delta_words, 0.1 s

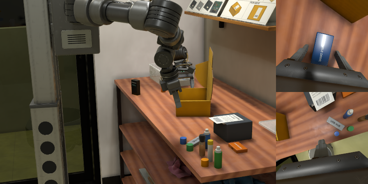R 141 485 1579, 25 96 16, 9 14 -99, 0. L 229 607 2207, 8 94 -34, -97 0 -24, 88. Base. Camera 1406, -1 26 96, 100 3 0

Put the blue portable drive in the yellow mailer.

R right 0 open 1 L down 2 away 1 tipaway 0 B500500500
